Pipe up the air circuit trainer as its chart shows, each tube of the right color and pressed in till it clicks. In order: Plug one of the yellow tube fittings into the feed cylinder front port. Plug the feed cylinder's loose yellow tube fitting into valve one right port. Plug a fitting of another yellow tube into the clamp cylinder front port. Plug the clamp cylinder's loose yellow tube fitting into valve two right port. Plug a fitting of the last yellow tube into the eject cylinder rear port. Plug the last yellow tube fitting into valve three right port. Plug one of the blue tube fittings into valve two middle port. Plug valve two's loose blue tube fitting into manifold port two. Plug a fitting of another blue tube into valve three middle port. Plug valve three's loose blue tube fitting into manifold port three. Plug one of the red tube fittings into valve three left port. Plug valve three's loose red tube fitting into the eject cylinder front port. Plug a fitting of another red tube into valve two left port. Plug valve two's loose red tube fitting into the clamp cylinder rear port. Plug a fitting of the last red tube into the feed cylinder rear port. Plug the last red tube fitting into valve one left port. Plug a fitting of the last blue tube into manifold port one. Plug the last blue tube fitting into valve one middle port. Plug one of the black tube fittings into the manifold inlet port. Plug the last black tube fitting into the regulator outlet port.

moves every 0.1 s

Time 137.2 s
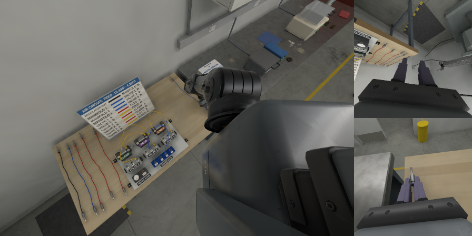C567 R564730359552564443428497431012e524630349 L454688168432573505476484404031e570621131 E413567

R492486488488490506500e510485518
R491490493492492507500e522481522
R490491498495493507500e524480521
R489491498495494507500e518481517
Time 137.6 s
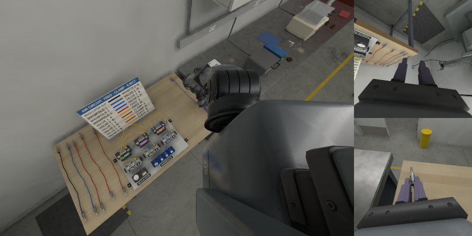C567 R561725356554561442439481423012e531622357 L454688168432573505476484404031e570621131 E413567

R489492495495494507500e514484514
R490493495495494506500
R490491495495494507500
R484487491494493512500
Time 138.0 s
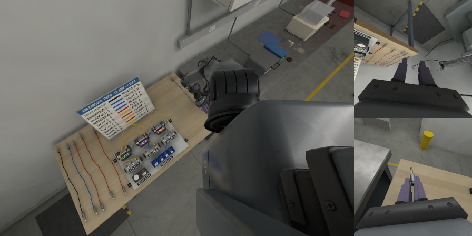C567 R556721354553563443449469420012e537615363 L454688168432573505476484404031e570621131 E413567

R479483489494492516500
R474480487495491518500
R469479485497492521500e509447524
R465477483498494524500e492433527
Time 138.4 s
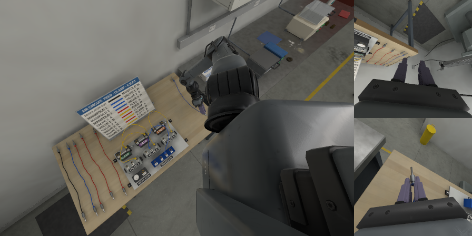C567 R545713349542572445471454416012e544596372 L454688168432573505476484404031e570621131 E413567

R464476481498496524500e475430523
R466479480500498523500e462438516
R468481480501499521500e459450508
R465480481503501523500e465459503 Le500501500
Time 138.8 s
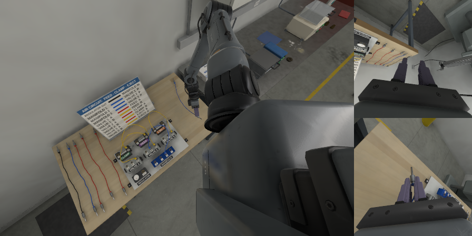C567 R530704341519583447493448415012e530570379 L454688168432573505476484404031e570621131 E413567

R458477478505503527500
R451476476508506530500
R448477475510510530500
R447480474512513529500
